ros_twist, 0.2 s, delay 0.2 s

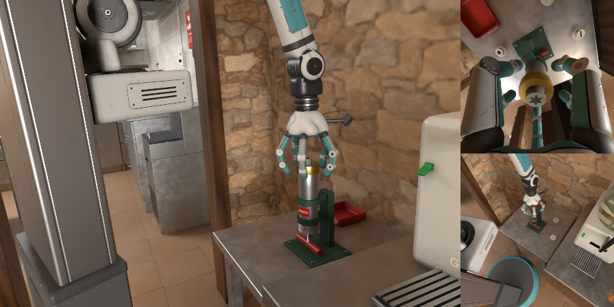R 450 -174 969, 0 0 -100, -98 20 0, 87, tips 0 -52 147, 48 -16 146, 30 41 147, -30 42 147, -48 -16 146. Base. Camera -219 -647 1224, 63 73 -25, 74 -67 -8

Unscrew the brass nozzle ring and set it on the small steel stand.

twist: {linear: {x: 0.000, y: 0.000, z: 0.007}, angular: {x: 0.00, y: 0.00, z: 0.13}}
gripper: {position: 0.076}
thumb: {thumb_x: 0.000, thumb_y: 0.035, thumb_z: 0.000}
index: {index_x: -0.032, index_y: 0.011, index_z: 0.000}
middle: {middle_x: -0.021, middle_y: -0.031, middle_z: 0.000}
ring: {ring_x: 0.021, ring_y: -0.031, ring_z: 0.000}
little: {little_x: 0.032, little_y: 0.011, little_z: 0.000}
cmd_vel: {linear: {x: 0.000, y: 0.000}, angular: {z: 0.00}}
